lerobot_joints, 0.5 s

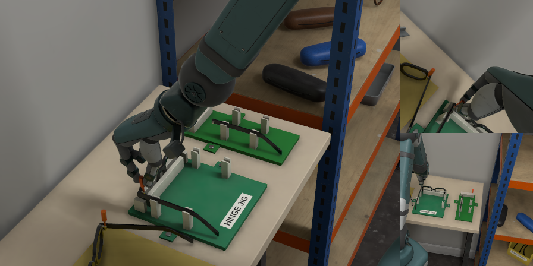R joints -22 30 119 -6 0, 545 209 77, 0 0 -100, 93 37 0, 0, tips 17 37 125, 16 56 126, 7 45 70. Torso joints 612. Camera -121 633 775, 61 -50 -62, -65 -76 -3
{"j1.pos": -21.7, "j2.pos": 29.9, "j3.pos": 119.4, "j4.pos": -6.2, "j5.pos": -0.2, "grip.pos": 0, "thumb_x.pos": 16.5, "thumb_y.pos": 36.5, "thumb_z.pos": 125.1, "index_x.pos": 16.0, "index_y.pos": 55.7, "index_z.pos": 126.2, "middle_x.pos": 6.7, "middle_y.pos": 44.7, "middle_z.pos": 69.5, "t1.pos": 612.3}

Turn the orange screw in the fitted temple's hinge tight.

{"j1.pos": -21.7, "j2.pos": 29.9, "j3.pos": 119.4, "j4.pos": -6.2, "j5.pos": -0.2, "grip.pos": 0, "thumb_x.pos": 7.1, "thumb_y.pos": 36.6, "thumb_z.pos": 124.6, "index_x.pos": 24.8, "index_y.pos": 56.7, "index_z.pos": 125.7, "middle_x.pos": 6.8, "middle_y.pos": 44.6, "middle_z.pos": 68.7, "t1.pos": 612.2}
